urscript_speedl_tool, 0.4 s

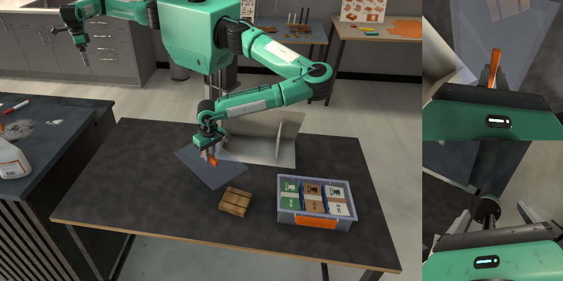R -627 570 1329, -1 100 1, -45 -1 89, 110. L -25 763 820, 1 100 1, -79 1 -62, 15. Base. Camera 893, -2 64 77, 100 2 0

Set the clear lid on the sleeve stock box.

speedl(in_tool([0.000, -0.001, 0.000, 0.00, 0.00, 0.00]), a=5) # right
rq_move(0) # right
speedl(in_tool([0.264, -0.116, -0.025, -0.01, -0.01, -0.53]), a=5) # left
rq_move(255) # left
set_base([0.000, 0.000, 0.000])
